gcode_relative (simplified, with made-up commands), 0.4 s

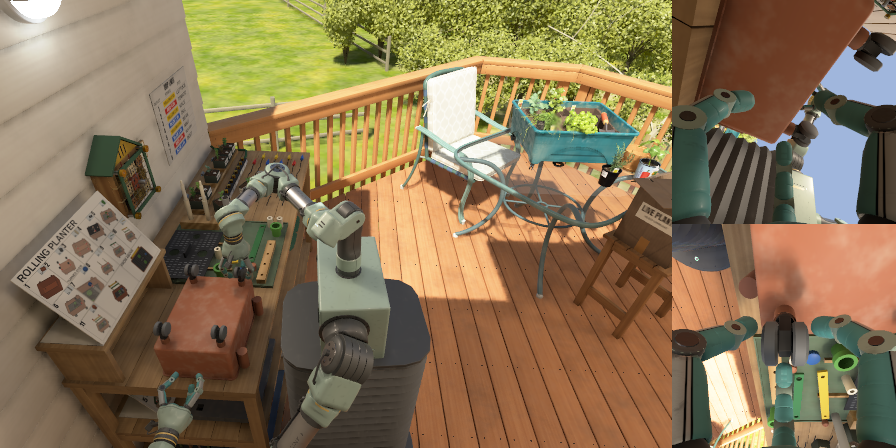R 377 -276 998, 0 -1 -100, 79 -61 0, 55, tips 0 -36 146, 31 19 147, -30 17 145. L 499 80 902, -12 -99 -1, 86 -10 50, 62, tips 0 39 147, 34 -19 146, -34 -19 146. Base. Camera 110 756 1999, -5 -79 -61, -100 6 1

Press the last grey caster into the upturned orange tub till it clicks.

T1 G91 G1 X-0.2 Y-0.3 Z30.5 A2.0 B0.0 C-1.5 S44.1
T1 M100 (thumb) 0.0 7.2 0.0
T1 M100 (index) -3.0 -2.3 0.1
T1 M100 (middle) 10.0 -4.9 0.3
T2 G91 G1 X0.3 Y-3.4 Z0.6 A0.0 B0.0 C0.0 S62.1
